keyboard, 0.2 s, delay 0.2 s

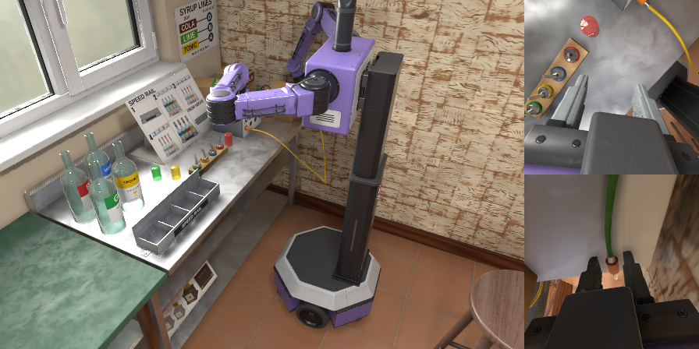R 248 938 1971, 39 90 -18, 42 0 91, 30. L -102 764 1475, -1 97 26, 100 0 2, 59. Base. Camera 1737, 0 59 81, 100 1 0

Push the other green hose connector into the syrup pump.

R> x2
